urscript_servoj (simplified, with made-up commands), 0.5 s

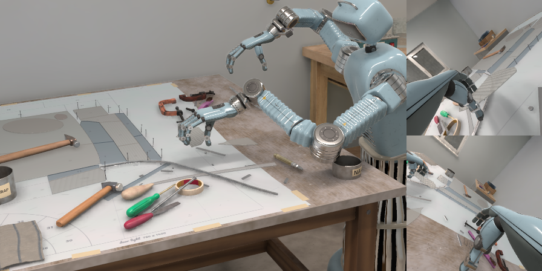R joints 114 114 -70 134 -94 68 -127, 500 -269 213, 0 0 -100, 100 0 0, 108, tips 16 23 126, 25 155 127, 7 155 127, -11 156 122, -28 156 103. L joints 69 47 -32 100 25 -79 49, 737 145 87, 18 3 -98, -98 -3 -18, 59, tips 16 -54 128, 24 -131 127, 7 -128 128, -11 -127 122, -27 -127 106. Torso joints 216. Camera 865 1935 762, -8 -94 -34, -99 10 -5
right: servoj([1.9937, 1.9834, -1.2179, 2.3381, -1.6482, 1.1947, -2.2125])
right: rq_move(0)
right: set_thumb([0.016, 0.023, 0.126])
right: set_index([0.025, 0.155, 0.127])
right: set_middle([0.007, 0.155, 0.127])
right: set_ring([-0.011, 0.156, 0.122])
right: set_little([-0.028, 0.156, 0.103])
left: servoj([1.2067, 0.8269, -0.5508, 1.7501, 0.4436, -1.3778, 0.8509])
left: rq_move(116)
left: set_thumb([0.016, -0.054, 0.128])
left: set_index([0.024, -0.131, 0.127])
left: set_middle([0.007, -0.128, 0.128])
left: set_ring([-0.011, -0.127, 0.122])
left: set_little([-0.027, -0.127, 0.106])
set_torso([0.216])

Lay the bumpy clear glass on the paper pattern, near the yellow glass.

right: servoj([1.9937, 1.9842, -1.2179, 2.3382, -1.6469, 1.1940, -2.2128])
left: servoj([1.3707, 0.5602, -0.6625, 1.5295, 0.3496, -1.3920, 0.8623])
left: rq_move(151)
left: set_thumb([0.016, -0.064, 0.128])
left: set_index([0.024, -0.120, 0.127])
left: set_middle([0.007, -0.124, 0.127])
left: set_ring([-0.011, -0.125, 0.122])
left: set_little([-0.027, -0.126, 0.106])
